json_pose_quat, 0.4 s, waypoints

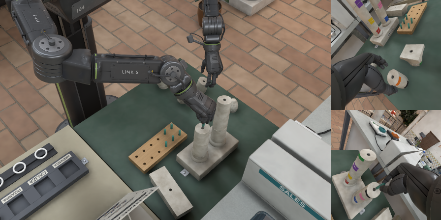R 659 -79 242, 4 1 -100, 95 32 4, 0, tips 13 32 105, 14 48 106, 5 37 56, -9 35 50, -18 34 45. L 476 196 80, -19 -1 -98, -83 54 16, 59, tips 13 -3 104, 20 -74 105, 5 -75 105, -8 -34 56, -18 -32 50. Base. Camera 998 -637 1067, -42 48 -77, 76 66 0
{"right": {"position": [0.659, -0.079, 0.242], "rotation": [0.011, 0.582, 0.813, 0.016], "gripper": 0.000, "thumb": [0.013, 0.032, 0.105], "index": [0.014, 0.048, 0.106], "middle": [0.005, 0.037, 0.056], "ring": [-0.009, 0.035, 0.050], "little": [-0.018, 0.034, 0.045]}, "left": {"position": [0.476, 0.196, 0.080], "rotation": [0.087, 0.479, -0.872, -0.044], "gripper": 0.059, "thumb": [0.013, -0.003, 0.104], "index": [0.020, -0.074, 0.105], "middle": [0.005, -0.075, 0.105], "ring": [-0.008, -0.034, 0.056], "little": [-0.018, -0.032, 0.050]}, "base": [0.000, 0.000, 0.000]}

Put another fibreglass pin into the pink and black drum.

{"right": {"position": [0.658, -0.079, 0.233], "rotation": [0.017, 0.582, 0.813, 0.021], "thumb": [0.014, 0.036, 0.103], "index": [0.014, 0.044, 0.104], "little": [-0.017, 0.034, 0.045]}, "left": {"position": [0.474, 0.195, 0.072], "rotation": [0.088, 0.484, -0.870, -0.043], "little": [-0.018, -0.032, 0.049]}}
